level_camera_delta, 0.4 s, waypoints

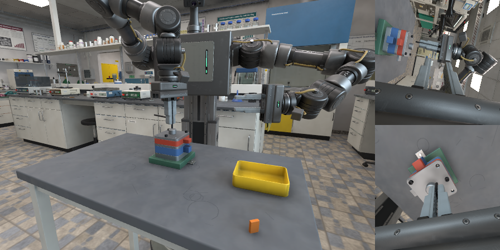R -55 123 594, 0 100 0, -69 0 -72, 4. L 152 67 564, -100 0 2, 0 -100 0, 24. Camera 267, 0 23 97, 100 0 0

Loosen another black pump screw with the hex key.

R533500524500606500496 L500500500500500500500
